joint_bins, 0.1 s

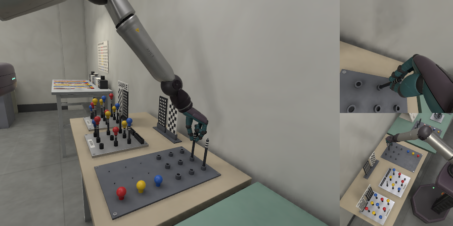R joints -4 69 -9 70 -4 4 18, 732 -14 932, 0 0 -100, 98 -19 0, 0, tips 15 39 125, 24 52 126, 6 54 126, -10 40 61, -21 40 55. Torso joints 864. Base. Camera 369 -553 1208, 40 87 -27, 91 -40 8

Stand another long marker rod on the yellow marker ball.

128 123 128 131 128 130 127 0 128 128 128 128 128 128 128 128 128 128 128 128 128 128 128 128 128 128 128
